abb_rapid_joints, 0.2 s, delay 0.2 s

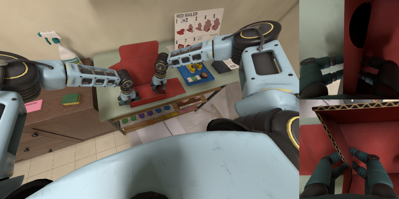R joints 97 41 -124 99 -88 59 148, 464 -162 22, 0 0 -100, 4 100 0, 0, tips 18 -5 130, 19 8 131, -19 8 129, -19 -5 129. L joints 98 5 -128 88 -80 57 -10, 429 39 2, 0 3 -100, 5 -100 -3, 9, tips 19 15 108, 19 -10 102, -19 -11 102, -19 13 108. Torso joints 702. Base. Head -17 61. Camera 113 23 572, 46 -17 -87, -30 -95 3
T_ROB_R: MoveAbsJ [96.7,40.8,-124.0,98.9,-88.5,58.6,148.5], vmax, fine, tool0;
T_ROB_R: g_MoveTo 0.0;
T_ROB_R: Set_thumb [17.7,-5.3,130.1];
T_ROB_R: Set_index [18.6,7.5,130.6];
T_ROB_R: Set_middle [-18.6,8.0,128.6];
T_ROB_R: Set_ring [-18.6,-5.2,129.3];
T_ROB_L: MoveAbsJ [97.6,4.5,-127.7,87.7,-79.8,57.1,-9.9], vmax, fine, tool0;
T_ROB_L: g_MoveTo 8.6;
T_ROB_L: Set_thumb [18.6,14.9,107.6];
T_ROB_L: Set_index [18.6,-9.9,101.8];
T_ROB_L: Set_middle [-18.6,-11.4,102.3];
T_ROB_L: Set_ring [-18.6,13.1,107.7];
Set_torso [702.2];
Set_base [0.0,0.0,0.0];
Set_head [-17.5,61.4];

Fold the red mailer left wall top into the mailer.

T_ROB_R: MoveAbsJ [96.6,40.6,-123.9,98.6,-88.1,58.7,148.2], vmax, fine, tool0;
T_ROB_R: Set_thumb [19.9,16.0,117.8];
T_ROB_R: Set_index [17.6,-24.9,107.5];
T_ROB_R: Set_middle [-19.6,-20.8,108.7];
T_ROB_R: Set_ring [-19.6,23.2,110.0];
T_ROB_L: MoveAbsJ [97.2,4.6,-127.9,87.6,-80.2,56.5,-9.8], vmax, fine, tool0;
T_ROB_L: g_MoveTo 0.0;
T_ROB_L: Set_thumb [18.6,9.0,105.2];
T_ROB_L: Set_index [18.6,-7.0,104.2];
T_ROB_L: Set_middle [-18.6,-7.3,104.1];
T_ROB_L: Set_ring [-18.6,5.6,103.4];
Set_torso [700.3];
Set_base [-0.1,-0.1,0.0];
Set_head [-17.3,61.3];
